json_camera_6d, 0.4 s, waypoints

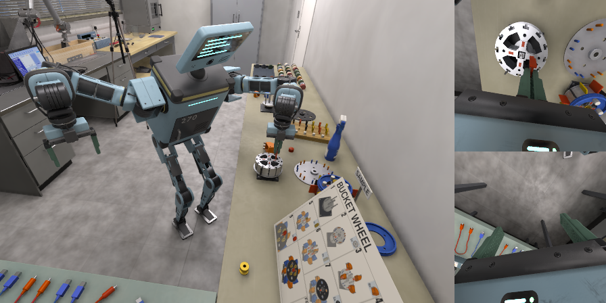R -498 15 774, -4 82 56, 77 -34 54, 110. L 218 -5 1015, -3 82 57, 99 11 -10, 3. Base. Camera 708, 3 -82 -57
{"right": {"position": [-0.498, 0.015, 0.774], "rotation": [-0.637, -0.454, 0.624, 0.770, -0.337, 0.541], "gripper": 0.110}, "left": {"position": [0.218, -0.005, 1.015], "rotation": [0.145, -0.557, 0.817, 0.989, 0.111, -0.100], "gripper": 0.003}, "base": [0.000, 0.000, 0.000]}

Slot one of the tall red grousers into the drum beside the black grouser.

{"right": {"position": [-0.498, 0.015, 0.775], "rotation": [-0.636, -0.453, 0.624, 0.771, -0.338, 0.540], "gripper": 0.110}, "left": {"position": [0.185, 0.044, 0.979], "rotation": [0.131, -0.555, 0.821, 0.991, 0.097, -0.093], "gripper": 0.000}, "base": [0.000, 0.000, 0.000]}
